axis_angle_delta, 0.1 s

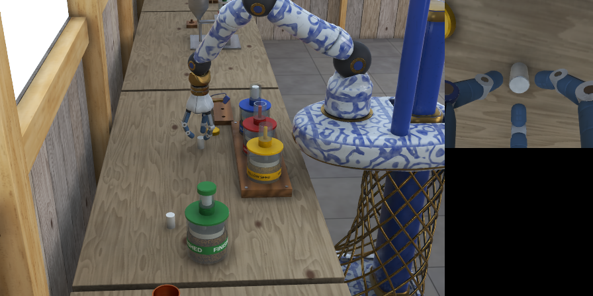R 516 -131 835, 0 0 -100, 31 95 0, 39, tips 0 -28 146, 24 14 146, -24 14 146. Base. Camera 525 1693 1749, -4 -88 -47, -100 4 0

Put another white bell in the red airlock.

position: -0.1 0.0 -1.0; rotation: 0.02 -0.91 0.41 0.1; thumb: 0.0 0.0 0.0; index: 0.0 0.0 0.0; middle: 0.1 0.0 0.0
base: 0.0 0.0 0.0
